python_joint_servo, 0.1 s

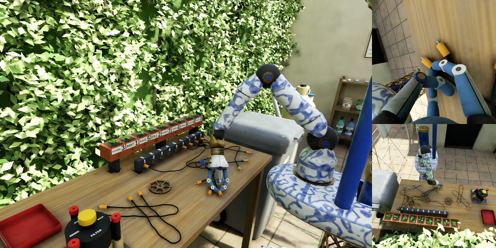R joints -21 40 0 112 41 48 36, 368 253 15, -36 39 -85, 56 -64 -53, 14, tips 0 29 102, 8 -1 143, -9 0 143. Torso joints 485. Base. Camera -19 1038 602, 56 -76 -32, -79 -61 4
arm.servo_j([-0.370, 0.702, 0.000, 1.959, 0.720, 0.846, 0.630])
arm.gripper.move(0.014)
arm.move_thumb(0.000, 0.029, 0.102)
arm.move_index(0.008, -0.001, 0.143)
arm.move_middle(-0.009, 0.000, 0.143)
torso.move(0.485)
base.move(0.000, 0.000, 0.000)

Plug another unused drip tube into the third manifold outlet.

arm.servo_j([-0.367, 0.656, -0.013, 1.946, 0.704, 0.922, 0.685])
arm.move_index(-0.009, -0.002, 0.134)
arm.move_middle(0.008, -0.002, 0.133)
